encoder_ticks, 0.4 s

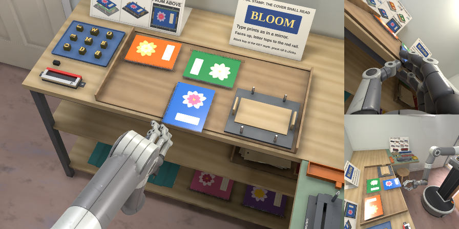R joints 13 85 12 96 22 -107 69, 770 -10 22, 100 0 0, 0 -73 68, 8, tips 0 -13 175, 30 2 176, 0 18 178, -30 5 176. Torso joints 823. Base. Camera -32 -344 1303, 56 19 -81, 32 -95 -1
2198,3012,2182,3138,2299,830,2836,8,0,-13,175,30,2,176,0,18,178,-30,5,176,823,0,0,2048

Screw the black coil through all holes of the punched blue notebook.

2340,3049,2318,3144,2135,899,3238,0,0,-6,172,30,3,176,0,11,176,-30,6,176,818,0,0,2048
